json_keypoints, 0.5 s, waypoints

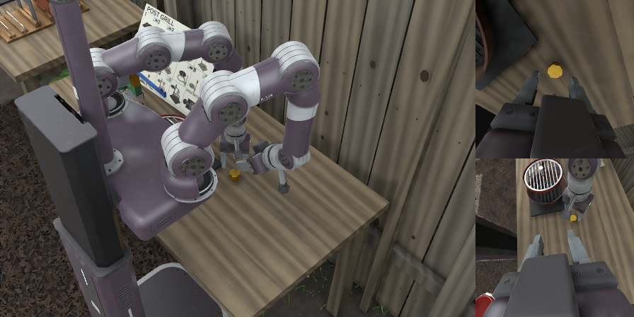R 303 -140 278, 0 73 -68, 100 -1 -1, 50. L 390 20 76, -1 1 -100, 68 -73 -2, 61. Base. Camera -441 -925 1427, 46 51 -73, 74 -67 0
{"right": {"points": [302.3, -228.1, 360.3, 267.7, -140.1, 278.7, 337.4, -140.9, 278.1]}, "left": {"points": [391.2, 18.9, 196.4, 417.7, -9.1, 75.8, 362.4, 49.8, 77.0]}, "base": [0.0, 0.0, 0.000]}

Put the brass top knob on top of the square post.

{"right": {"points": [302.2, -227.5, 360.5, 267.5, -139.5, 278.8, 337.3, -140.3, 278.2]}, "left": {"points": [392.4, 20.9, 141.1, 420.3, -7.2, 20.8, 363.3, 50.0, 21.4]}}
